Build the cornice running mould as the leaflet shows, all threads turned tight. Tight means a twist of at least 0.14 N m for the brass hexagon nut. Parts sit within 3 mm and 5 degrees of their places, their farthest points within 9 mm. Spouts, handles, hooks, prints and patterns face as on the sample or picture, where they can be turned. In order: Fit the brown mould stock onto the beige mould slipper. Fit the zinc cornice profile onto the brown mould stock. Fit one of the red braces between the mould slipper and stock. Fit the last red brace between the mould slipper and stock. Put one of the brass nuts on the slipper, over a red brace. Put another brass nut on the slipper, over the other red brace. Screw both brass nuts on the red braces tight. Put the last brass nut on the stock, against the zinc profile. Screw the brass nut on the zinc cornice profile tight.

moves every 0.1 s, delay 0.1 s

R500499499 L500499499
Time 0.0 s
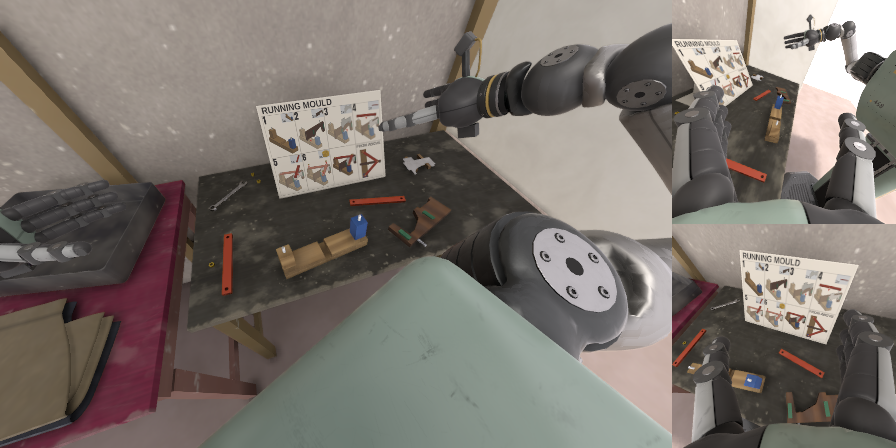C551 R542559368445550567577500564126t500425645i523574647m500574647r477574647e631560279 L410568303589507545545477414126t500576645i523426647m500426647r477426647e371581198

B499496499
B498487497
B495474493
R505501501 B492461490
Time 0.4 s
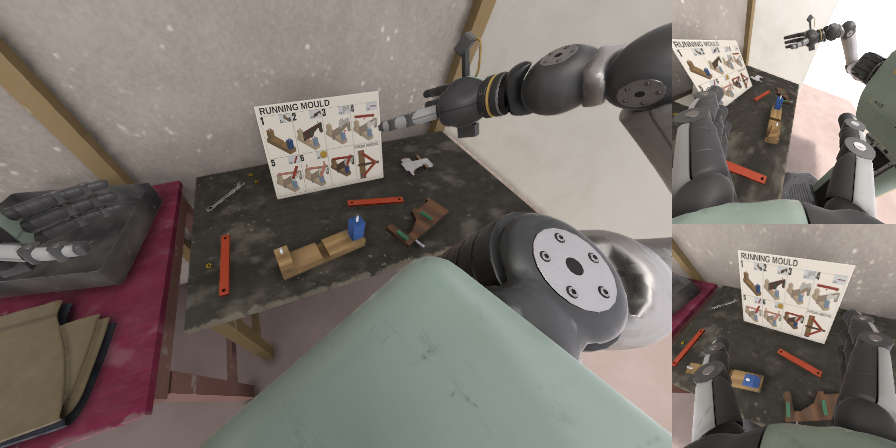C551 R543558369445550567577499564126t500425645i523574647m500574647r477574647e631560280 L410568303589506545545477414126t500576645i523426647m500426647r477426647e371580198

B490451487
B489444485
B488440484
B488438484
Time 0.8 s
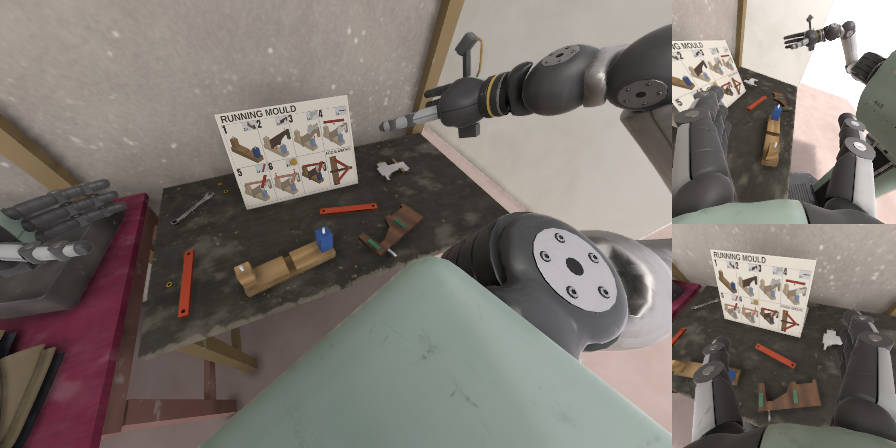C551 R543559368445550567577500563126t500425645i523574647m500574647r477574647e628560278 L410567303589507545545477414126t500576645i523426647m500426647r477426647e368581196

B488441484
B489446485
B490453487
B493464490
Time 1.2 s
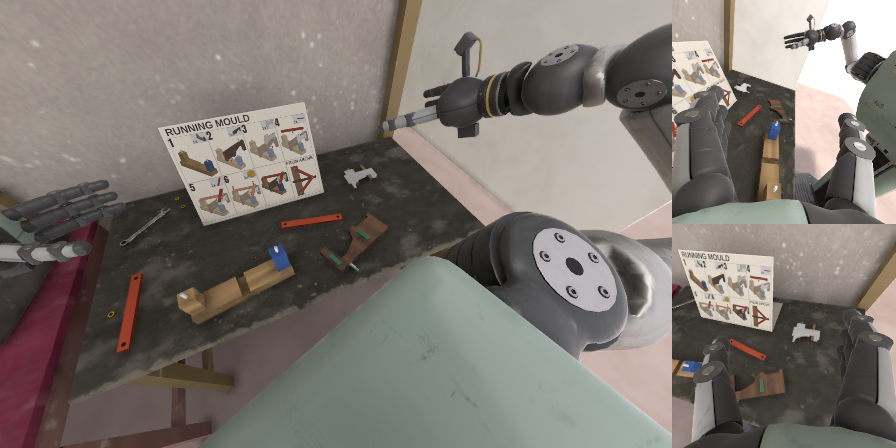C552 R542559368445550567577500564126t500425645i523574647m500574647r477574647e628560278 L410567303589507545545477414126t500576645i523426647m500426647r477426647e368580196

B495475493
B498488497
hold
L498500497
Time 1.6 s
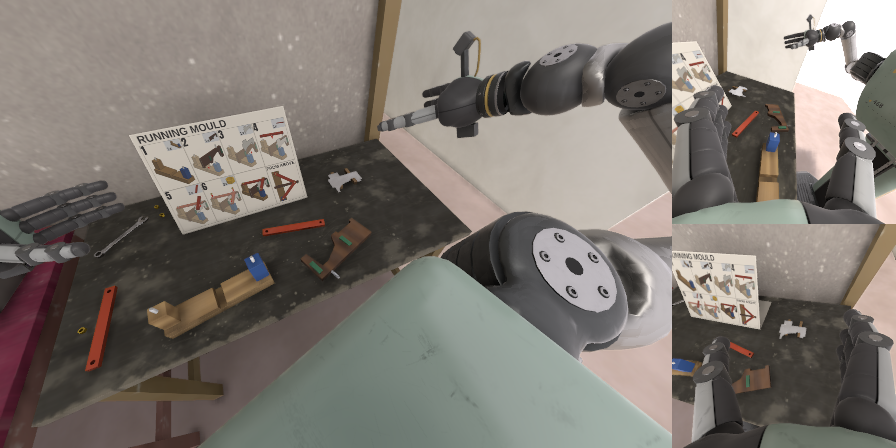C551 R541559368445550567577500564126t500425645i523574647m500574647r477574647e630559279 L409567302589507545545477414126t500576645i523426647m500426647r477426647e370580198

hold
hold
hold
hold
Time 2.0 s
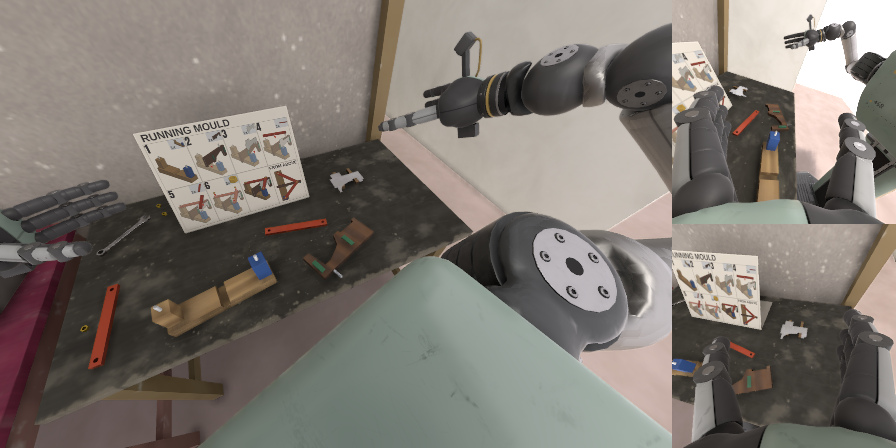C551 R542559368445550567577500564126t500425645i523574647m500574647r477574647e631560279 L410567303589507545545477414126t500576645i523426647m500426647r477426647e371581198

hold
hold
hold
hold
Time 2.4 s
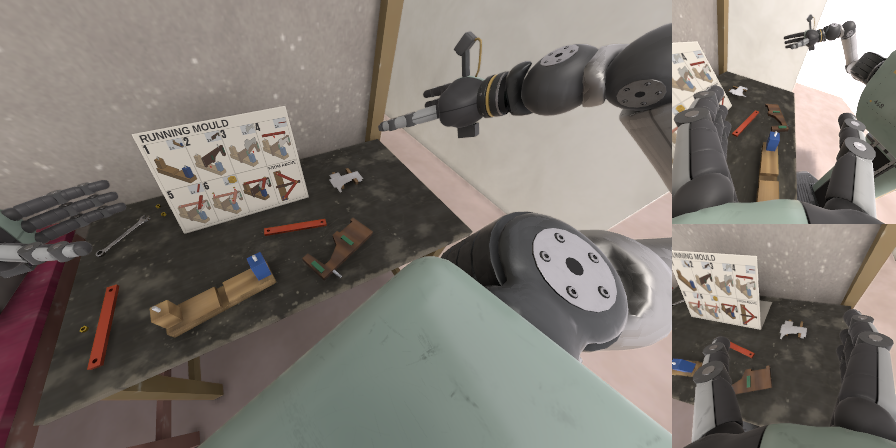C551 R542559368445550567577500564126t500425645i523574647m500574647r477574647e631560279 L410568303589507545545477414126t500576645i523426647m500426647r477426647e371581198

R500500499
R496503499497499501500
R490508500493498503500e498498515
R484513501490497504500e497500521
R478518501486496504500e495498529
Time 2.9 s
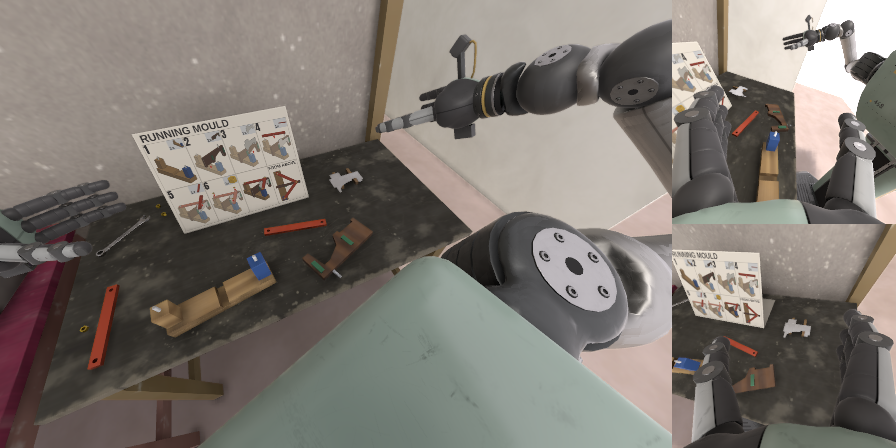C551 R539562369442553562576506565126t500425645i523574647m500574647r477574647e630560284 L410568303589507545545477414126t500576645i523426647m500426647r477426647e371581198

R473523499482494504500e493495535
R469527497478494504500e490494540
R466531494475495503500e486495544
R464534490473495501500e483492548
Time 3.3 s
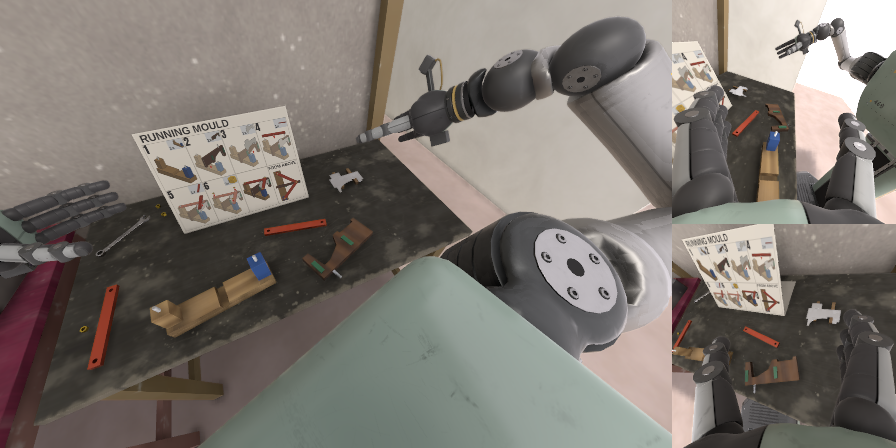C551 R526573368435564540569530565126t500425645i523574647m500574647r477574647e626557301 L410567303589507545545477414126t500576645i523426647m500426647r477426647e371580198

R464536487472495498500e478490548
R466538484471496495500e474489549
R469538481471497493500e471489547
R474538479473499490500e469490543
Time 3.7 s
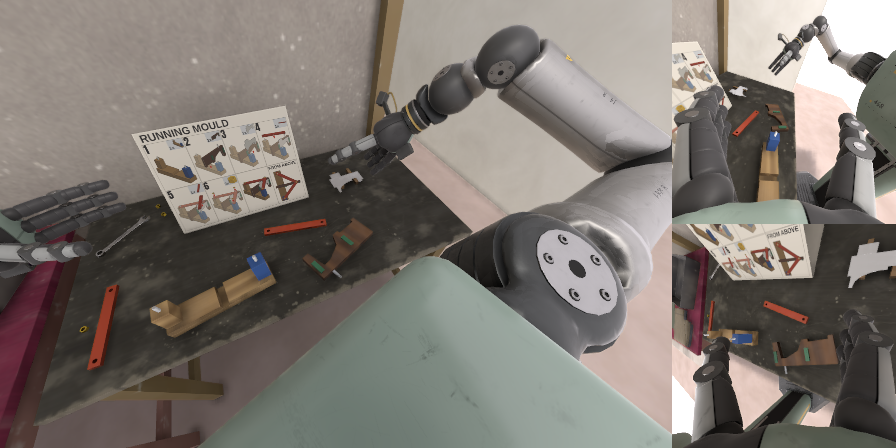C551 R511590361436577505567553551126t500425645i523574647m500574647r477574647e616553320 L410567303589507545545477414126t500576645i523426647m500426647r477426647e371581198

R478535479475500488500
R484533479477500486500
R488529481480501486500
R492524483484502486500e470489525
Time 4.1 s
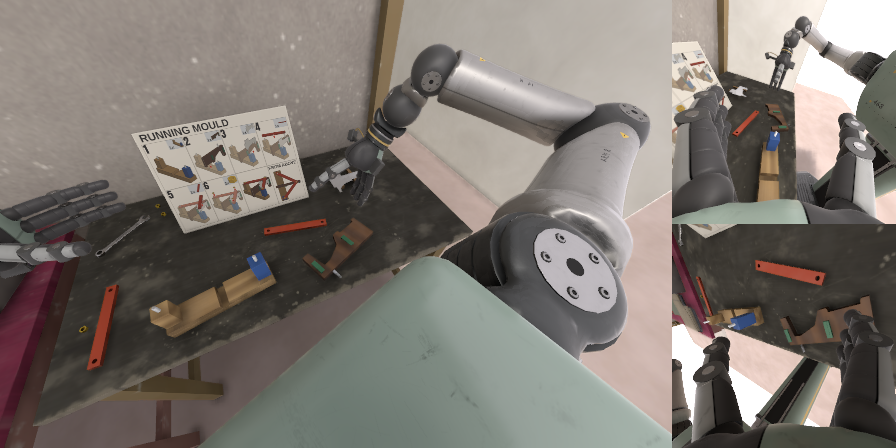C551 R503603353448583478576556533126t500425645i523574647m500574647r477574647e606550333 L410567302589507545545477414126t500576645i523426647m500426647r477426647e371581198

R495519486487502488500e474489520
R498514489491501490500e477491515
R500512491493501492500
R500506495496501495500
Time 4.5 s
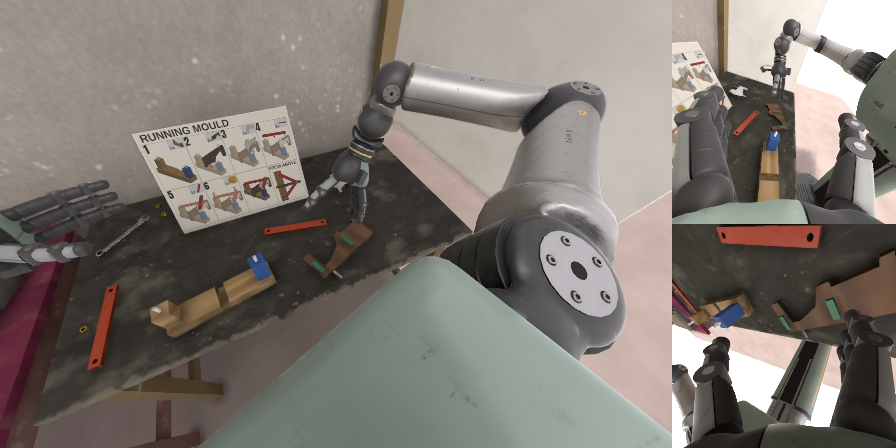C551 R501614346464585461587546520126t500425645i523574647m500574647r477574647e593546342 L410568302589507545545477414126t500576645i523426647m500426647r477426647e371581198

hold
R500500498500500499500
hold
R500499499
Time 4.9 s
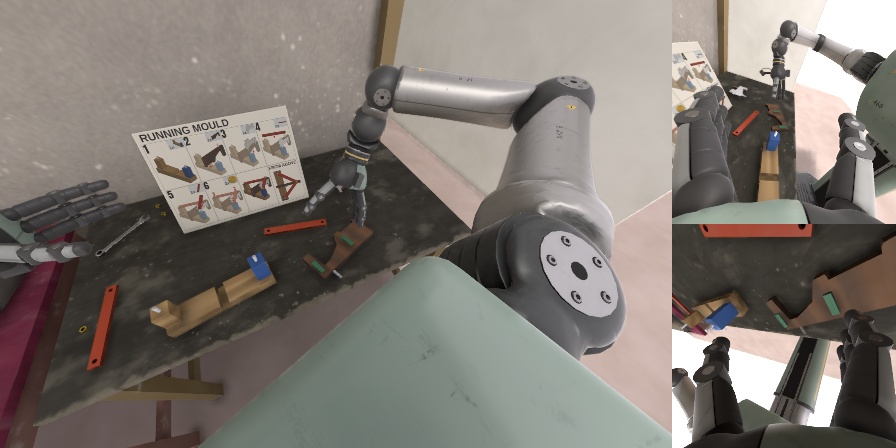C551 R501615346467585459589543518126t500425645i523574647m500574647r477574647e592545343 L410567302589507545545477414126t500576645i523426647m500426647r477426647e371581198

hold
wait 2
R501498498
hold
hold
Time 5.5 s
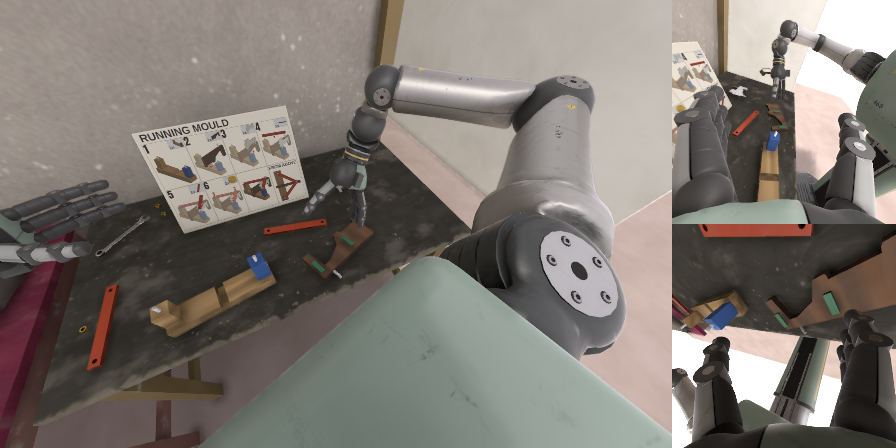C551 R501614346467585459588543518126t500425645i523574647m500574647r477574647e592545343 L410567302589507545545477414126t500576645i523426647m500426647r477426647e371581198

hold
R500500498500503497500t500502500i500498500m500498500r500498500 L500500501501499504500t500497500i500503500m500503500r500503500
R501501497501507494500t500506500i500494500m500494500r500494500 L500500503502497509500t500494500i500506500m500506500r500506500
R501501496502510493500t500509500i500491500m500491500r500491500 L501501506503496514500t500491500i500509500m500509500r500509500
R502502495502511492500t500510500i500490500m500490500r500490500 L501502507504496517500t500490500i500510500m500510500r500510500
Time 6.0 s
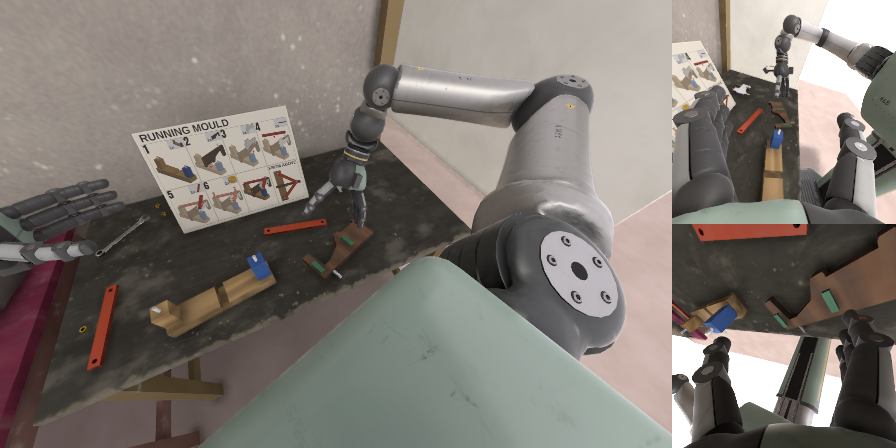C551 R501615345469586461591539514126t500427645i523571647m500571647r477571647e592545343 L410568303588512547548481414126t500573645i523429647m500429647r477429647e371579198

R503504493502513490500t500510500i500490500m500490500r500490500 L502505510505496521500t500490500i500511500m500511500r500511500
R503505491502515489500t500508500i500489500m500489500r500489500 L503508512505496524500t500492500i500511500m500511500r500511500
R503506490503516488500t500507499i500489499m500489499r500489499 L506510513506497526500t500493500i500511500m500511500r500511500
R503507489504518488500t500506499i500489499m500489499r500489499 L507512513507498527500t500494500i500511500m500511500r500511500
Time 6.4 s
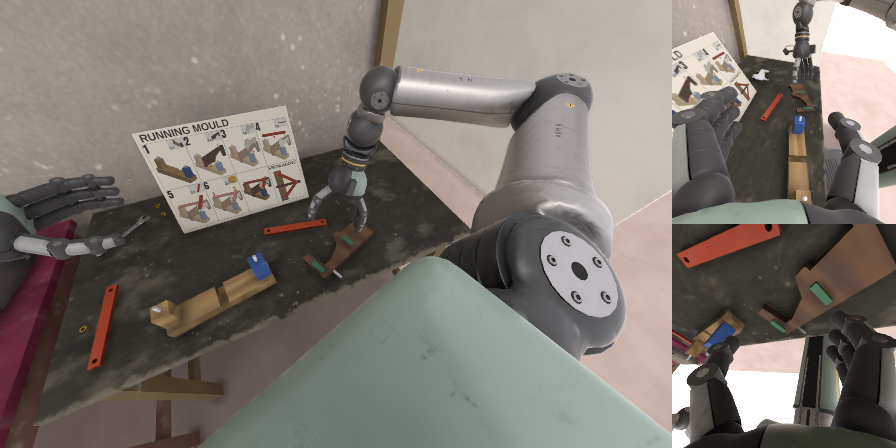C551 R502617342476592470597524493100t500439646i523557647m500557647r477557647e590545344 L411571309576536554556506417100t500561646i523443647m500443647r477443647e369571200

R504508489505519488500t500506500i500489500m500489500r500489500 L508516513508499527500t500494500i500511500m500511500r500511500
R504508488505520489500t500507499i500494500m500494500r500494500e488492505 L510519513508500528500t500493500i500511500m500511500r500511500
R503509488506520490500t500508499i500494500m500494500r500494500e486488506 L513521512508501528500t500492499i500512500m500512500r500512500
R503510489506520490500t500510500i500495500m500495500r500495500e483487508 L514523512509502528500t500491499i500512500m500512500r500512500
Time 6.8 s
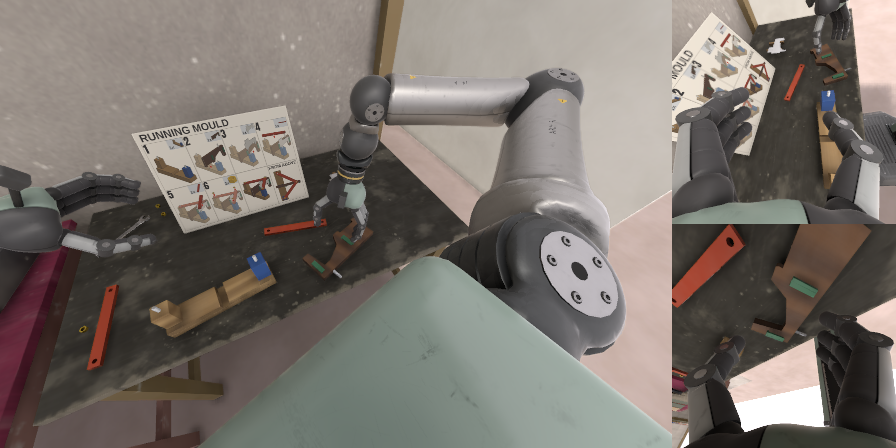C551 R504621338485597482594508467083t500446645i523546647m500546647r477546646e586541346 L414579315556557560547537420081t500555646i523456647m500456647r477456647e368567205

R503511490506519491500t500510500e480485508 L516527511509503527500t500490500i500512500m500512500r500512500
R503511491506517492500t500511500i500493500m500493500r500493500 L517529510509503527500t500490500i500505500m500505500r500505500
R503511493505515494500t500498500i500499500m500499500r500499500 L516527507508503524500t500490500i500505500m500505500r500505500
R502512494504513495500t500499500e481494507 L515524505507503520500t500490500i500504500m500504500r500504500
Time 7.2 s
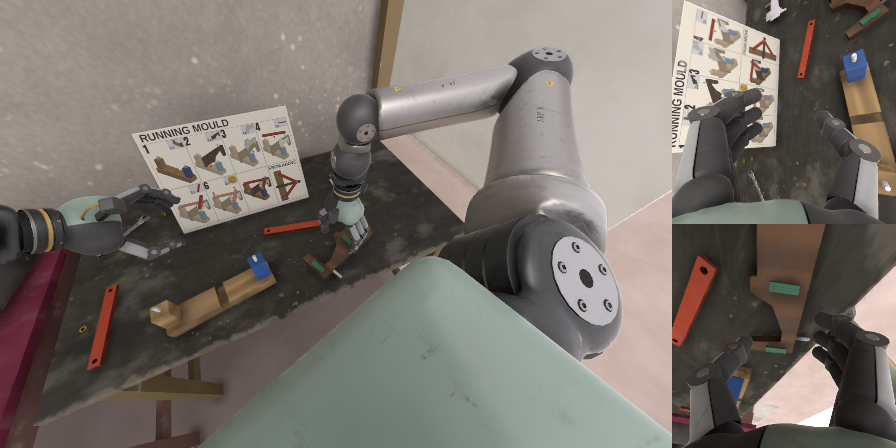C551 R505626335495600494583501444066t500456645i523540646m500540646r477540646e578537349 L421592320534567566523562425060t500545645i523467647m500467647r477467647e369569210

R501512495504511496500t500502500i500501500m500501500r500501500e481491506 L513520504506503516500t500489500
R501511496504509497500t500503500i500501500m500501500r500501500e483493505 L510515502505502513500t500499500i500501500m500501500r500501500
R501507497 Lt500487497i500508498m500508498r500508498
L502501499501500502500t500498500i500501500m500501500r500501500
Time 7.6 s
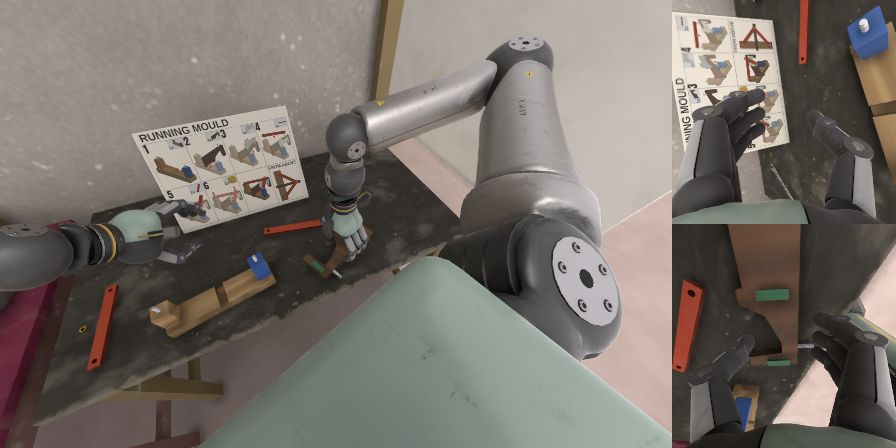C551 R506631333499600499574500432067t500456645i523541646m500541646r477541646e573535351 L425599322523568570506571430048t500536645i523470647m500470647r477470647e370571212

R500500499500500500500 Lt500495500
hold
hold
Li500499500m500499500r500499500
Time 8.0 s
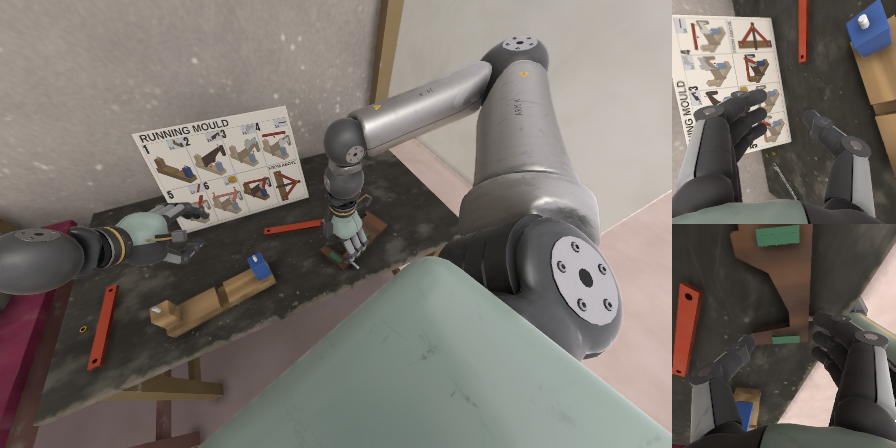C551 R506632333500600500573500431067t500457645i523541646m500541646r477541646e572535351 L425600322521567571505572430042t500531645i523472647m500472647r477472647e370572213

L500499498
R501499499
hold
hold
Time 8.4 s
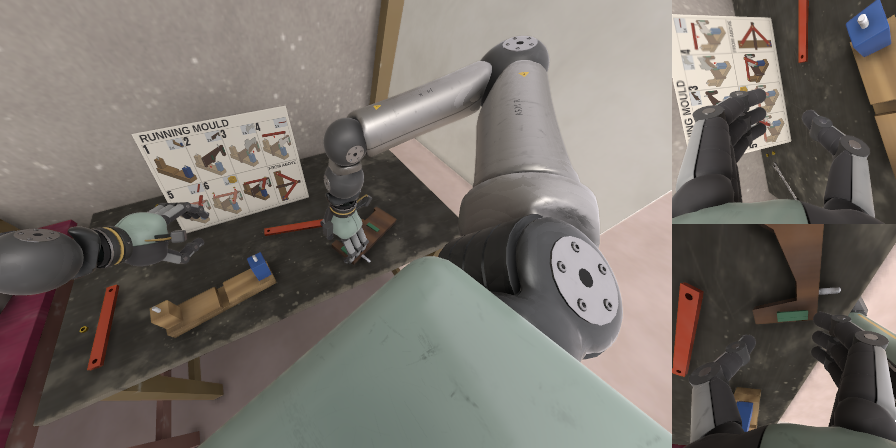C551 R506632333500600500573500431067t500457645i523541646m500541646r477541646e572535351 L425600322521567571505572430042t500531645i523471647m500471647r477471647e370572212

hold
R509498503
R518497507500500499500
R526496512
R529495516
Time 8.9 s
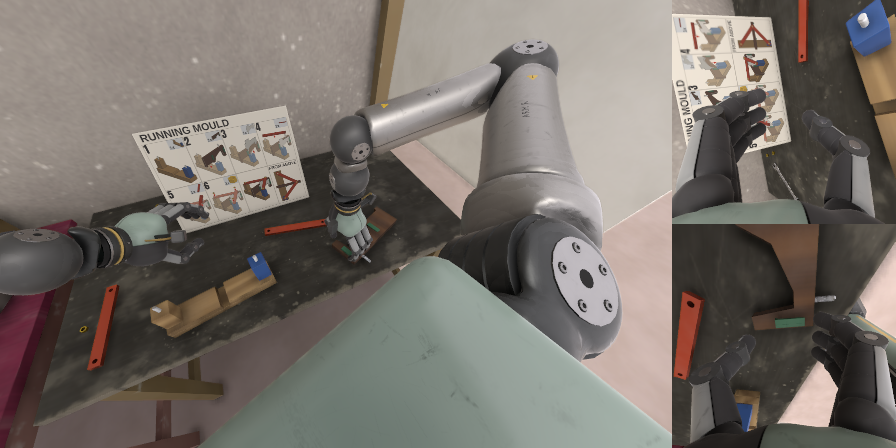C551 R510631335500600500573500432067t500457645i523541646m500541646r477541646e577536350 L425600322521567571505572430042t500531645i523471647m500471647r477471647e371572212

R530495518
R529497518500499500500
R523502515
R517507511501500500500
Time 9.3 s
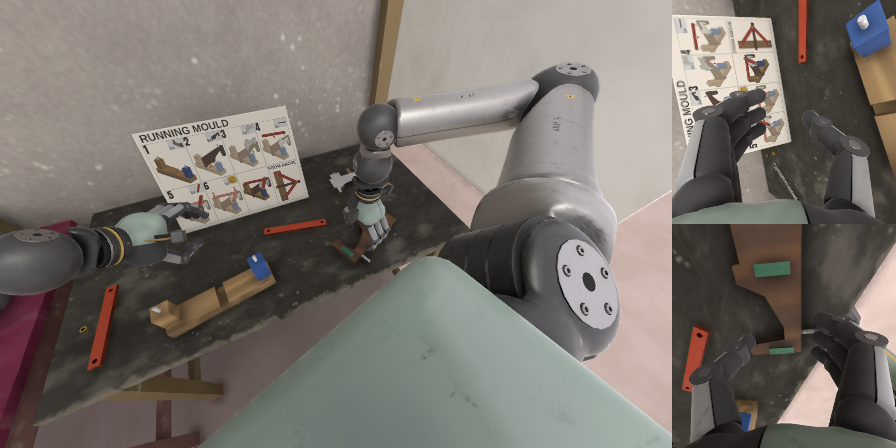C551 R522630343500600499573499432067t500457645i523541646m500541646r477541646e592542343 L425600322521567571505572430042t500531645i523471647m500471647r477471647e370572212

R509506504501500500500
hold
hold
hold
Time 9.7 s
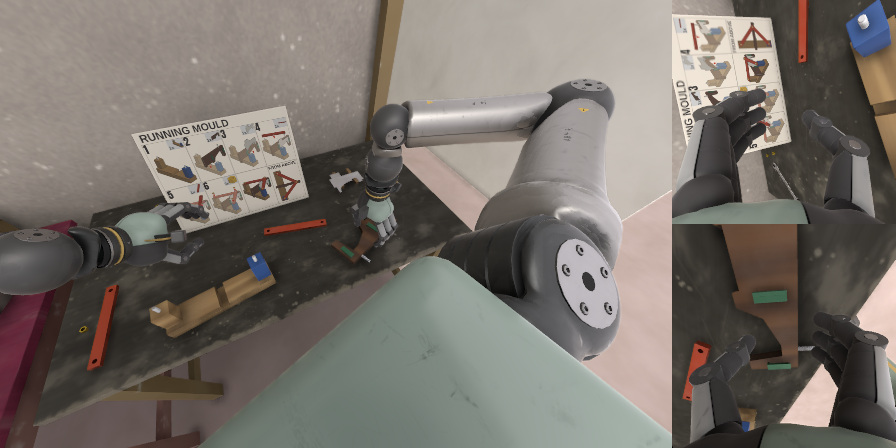C551 R527632346500600500573500432067t500457645i523541646m500541646r477541646e597546340 L425600322521567571505571430042t500531645i523471647m500471647r477471647e370572212

hold
R499506500t500503500i500496500m500496500r500496500
R499512500500501500500t500505500i500495500m500495500r500495500
R499516499
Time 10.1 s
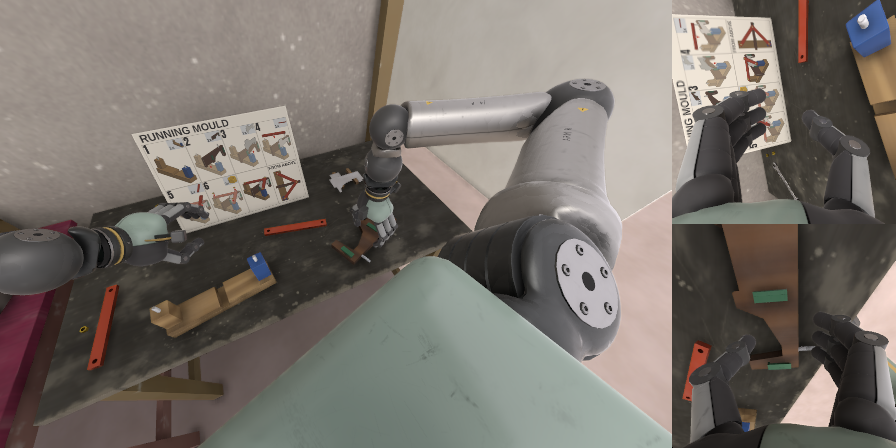C551 R527633346500600500573500432066t500457645i523541646m500541646r477541646e596546340 L425600322521567571505572430042t500531645i523471647m500471647r477471647e370572212

R499515499t500505500
R500513498t500520496i500490499m500490499r500490499
R500511499501500500500t500501500i500499500m500499500r500499500
R500509499t500498500e495497503
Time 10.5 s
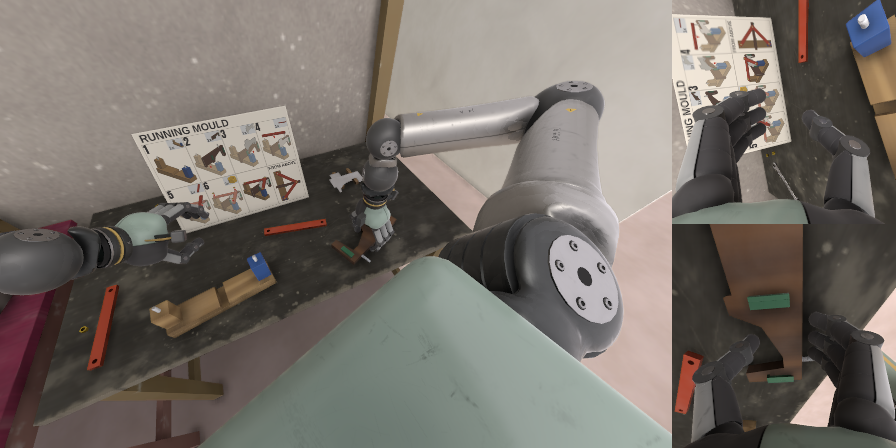C551 R526641346500600500573500432048t500468644i523533646m500533646r477533646e595547341 L425600322521567571505571430042t500531645i523471647m500471647r477471647e370572212

R500507499
hold
Rt500498500
hold
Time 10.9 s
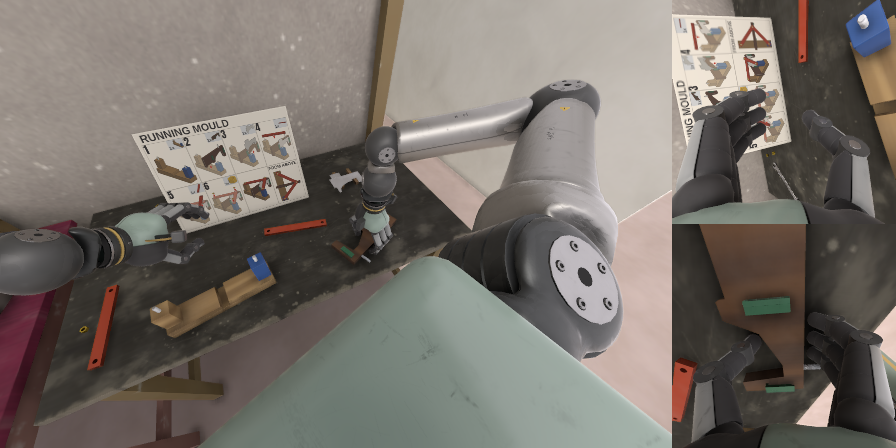C551 R526643346500600500573500432054t500463645i523535646m500535646r477535646e594546342 L425600322521567571505571430042t500531645i523471647m500471647r477471647e370572212

hold
Rt500503500i500497500m500497500r500497500
Rt500507500i500493500m500493500r500493500
Rt500510500i500490500m500490500r500490500
Rt500512500i500489500m500489500r500489500
Rt500504500i500498500m500498500r500498500
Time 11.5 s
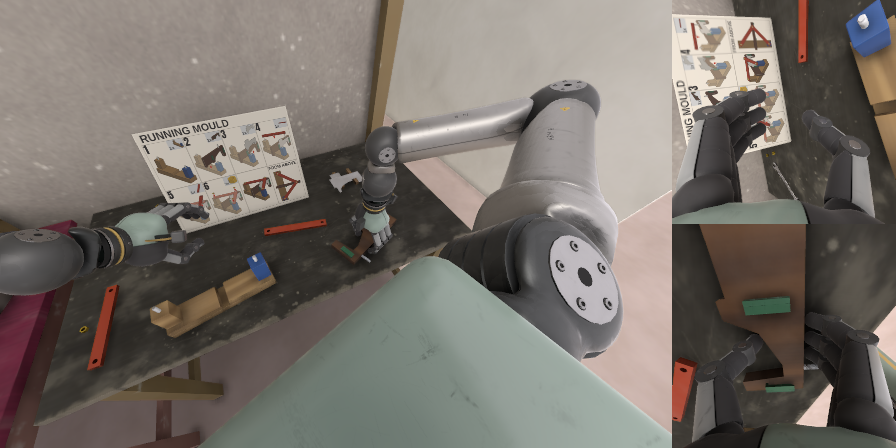C551 R526643346500600500573500432043t500468645i523529647m500529647r477529647e594547342 L425600322521567571505571430042t500531645i523471647m500471647r477471647e370572212

Rt500520493i500491497m500491497r500492497
R500500499t500536483i500483494m500483494r500483494
Rt500543477i500477492m500478492r500478492
Rt500540478
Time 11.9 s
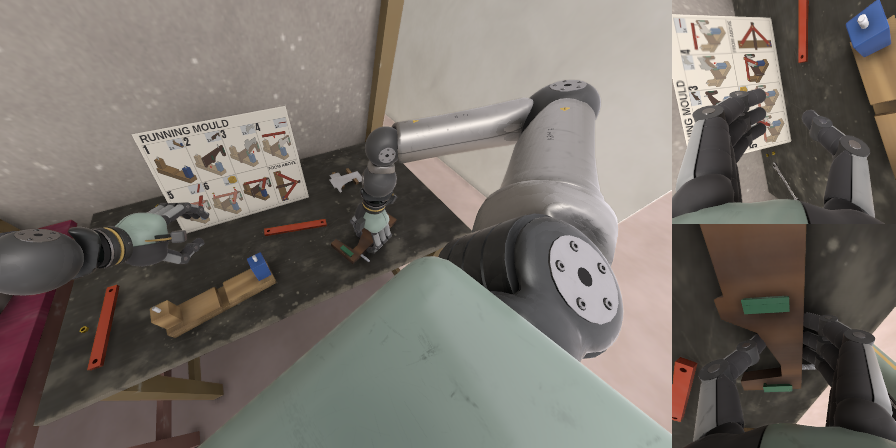C551 R526644346500600500573500432038t500472644i523528646m500527646r477527646e594547342 L425600322521567571505571430042t500531645i523471647m500471647r477471647e370572212

Rt500542477i500473491m500475491r500476492
Rt500541478
hold
hold
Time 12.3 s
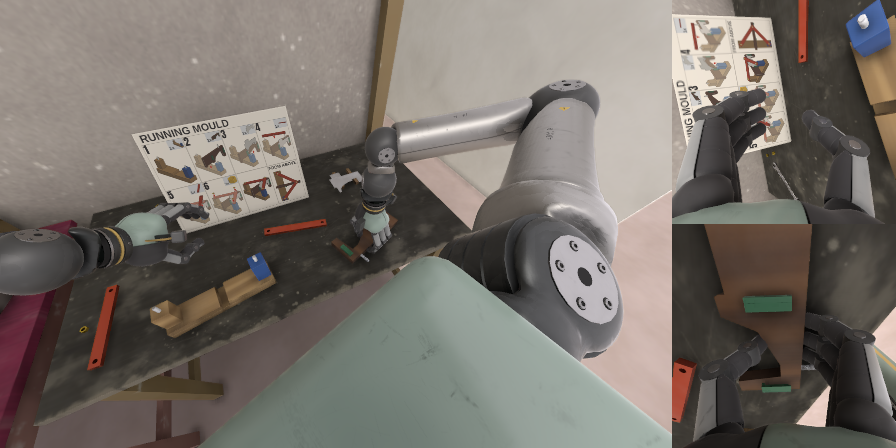C551 R526644346501600500573500432037t500473643i523528646m500527646r477526646e594547342 L425600322521567571505572430042t500531645i523471647m500471647r477471647e370572212

R500497499 L503497499498501503500
R500494499 L506495500496503505500
R500491499 L509493502495504507500
R500489499 L511492502495504507500e503475525
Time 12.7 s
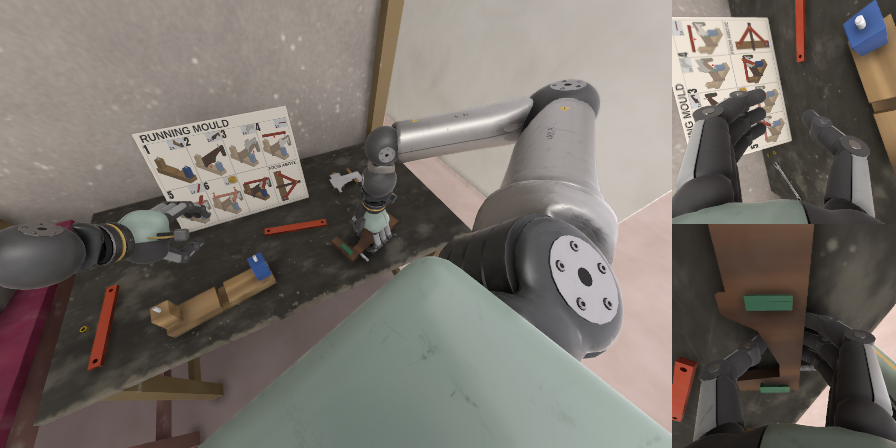C551 R526642346500600500573500432036t500473643i523528646m500527646r477525646e594546341 L427599322520571568500569428042t500531645i523471647m500471647r477471647e371568219

R500485499 L514489502494505508500e504465528
R500481499500501500500 L516486501493507509500e508459531
R497483499498506501500e500497499 L519483500493509510500e510453529
R491486501496511503500e498495501 L521479499494511511500e513446524
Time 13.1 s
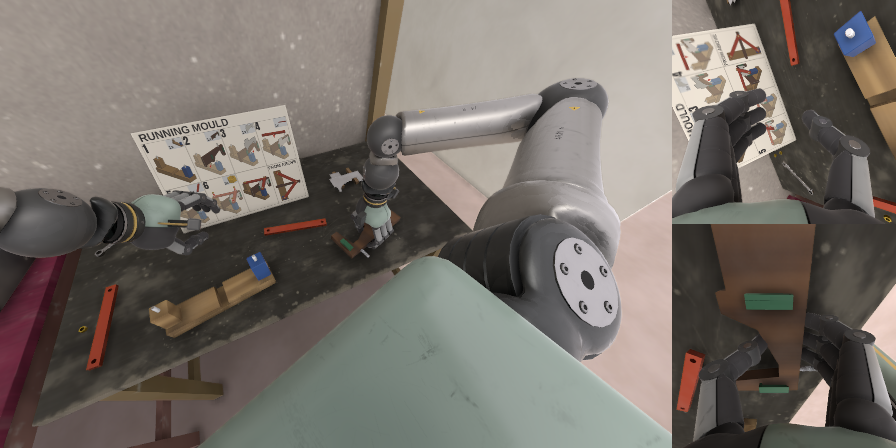C551 R526636346500600499572500430036t500473643i523529646m500527646r477525646e596545340 L433594324516579559484561422042t500531645i523471647m500471647r477471647e374550231

R484487502493516504500 L520476496496513510500e513450516
R475486503491520504500 L519474493498514508500e510454505
R465487504489524504500i500472490m500475492r500479493 L514478490502514505500e503468492
R459486505488527503500 L508482488505514502500e496487484
